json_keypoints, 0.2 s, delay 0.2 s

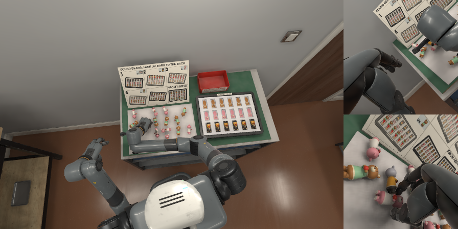R 530 -4 914, -6 -16 -99, 81 -59 5, 13, tips 17 26 123, 25 67 125, 6 44 75, -13 40 67. L 419 249 1112, 0 -1 -100, -89 45 0, 96, tips 17 13 122, 29 -106 123, 6 -107 125, -18 -107 121. Base. Camera 129 -19 2093, 33 -13 -93, -39 -92 -1
{"right": {"points": [536.8, 15.2, 1032.7, 516.7, 5.8, 913.6, 543.4, -13.6, 915.2], "thumb": [16.8, 25.8, 123.4], "index": [25.3, 66.9, 124.9], "middle": [5.6, 43.7, 75.0], "ring": [-13.1, 40.2, 66.6]}, "left": {"points": [419.6, 249.9, 1231.5, 367.6, 275.0, 1111.4, 471.4, 223.2, 1111.6], "thumb": [16.9, 12.7, 121.9], "index": [29.1, -106.0, 123.5], "middle": [5.6, -106.9, 124.6], "ring": [-18.0, -107.0, 121.0]}, "base": [0.0, 0.0, 0.000]}

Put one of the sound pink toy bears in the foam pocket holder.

{"right": {"points": [536.6, 15.3, 1038.7, 521.8, 2.2, 919.9, 537.9, -9.6, 920.9], "thumb": [17.8, 33.8, 121.9], "index": [24.8, 58.5, 122.4], "middle": [5.6, 43.7, 72.0], "ring": [-13.1, 40.2, 63.6]}, "left": {"points": [419.4, 249.8, 1231.3, 367.4, 274.9, 1111.2, 471.2, 223.1, 1111.4]}, "base": [0.0, -0.1, 0.000]}
